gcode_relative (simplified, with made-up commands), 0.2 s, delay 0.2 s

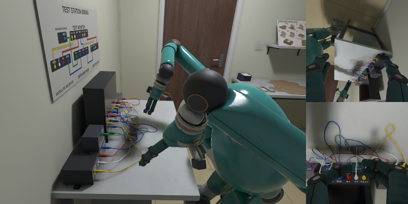R 433 -131 180, 38 -5 -92, -1 100 -5, 19, tips 0 -19 129, 12 18 131, -12 18 131. L 350 386 299, 12 -41 -90, 96 26 1, 126, tips 0 75 145, 12 -74 147, -12 -74 147. Base. Camera 408 780 613, -1 -92 -38, -100 -1 4

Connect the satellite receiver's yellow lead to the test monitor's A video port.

T1 G91 G1 X-12.6 Y-4.0 Z2.9 A1.0 B-0.6 C-0.4 S19.1
